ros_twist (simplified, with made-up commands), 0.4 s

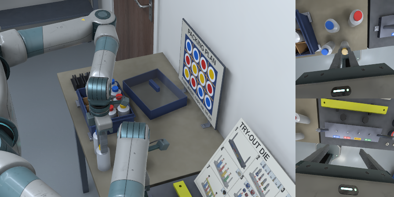R 417 -316 215, 0 0 -100, 0 -100 0, 128. L 398 26 110, -1 0 -100, 5 -100 0, 25. Base. Camera 210 -1056 1228, 24 73 -64, 95 -30 1

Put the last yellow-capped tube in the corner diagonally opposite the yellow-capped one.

right_twist: {linear: {x: 0.000, y: 0.000, z: 0.000}, angular: {x: 0.00, y: 0.00, z: 0.00}}
right_gripper: {position: 0.128}
left_twist: {linear: {x: 0.001, y: -0.001, z: 0.179}, angular: {x: 0.00, y: 0.00, z: 0.00}}
left_gripper: {position: 0.021}
cmd_vel: {linear: {x: 0.000, y: 0.000}, angular: {z: 0.000}}
